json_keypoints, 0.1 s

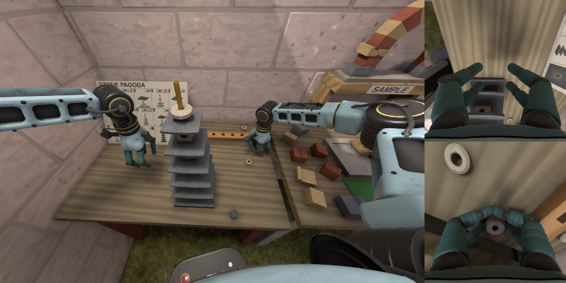R 519 -337 715, 2 -5 -100, 96 29 0, 0, tips 19 -10 126, 19 3 123, -19 24 131, -19 -24 131. L 473 139 849, 0 0 -100, 96 -27 0, 40, tips 18 28 131, 19 -28 131, -19 -28 131, -19 28 131. Base. Camera 131 -19 1252, 66 -16 -73, -23 -97 0
{"right": {"points": [517.0, -330.8, 834.6, 509.6, -339.8, 714.8, 528.8, -334.0, 714.8], "thumb": [18.8, -10.0, 125.8], "index": [18.6, 2.6, 123.3], "middle": [-18.6, 24.4, 130.6], "ring": [-18.6, -24.3, 130.6]}, "left": {"points": [473.3, 138.8, 968.7, 501.5, 130.7, 848.5, 443.9, 146.8, 848.8], "thumb": [18.0, 27.7, 130.9], "index": [18.6, -28.3, 131.4], "middle": [-18.6, -27.5, 130.7], "ring": [-18.6, 27.7, 130.7]}, "base": [0.0, 0.0, 0.000]}

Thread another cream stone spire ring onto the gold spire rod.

{"right": {"points": [517.0, -331.0, 839.3, 504.1, -341.7, 719.4, 534.3, -332.6, 719.5], "thumb": [18.8, -19.1, 129.4], "index": [18.6, 15.2, 128.4], "middle": [-18.6, 13.9, 127.6], "ring": [-18.6, -13.9, 127.6]}, "left": {"points": [473.3, 138.8, 968.7, 501.6, 130.6, 848.6, 443.9, 146.7, 848.8], "thumb": [18.1, 28.4, 130.9], "index": [18.6, -28.7, 131.4], "middle": [-18.6, -27.9, 130.7], "ring": [-18.6, 28.0, 130.7]}}
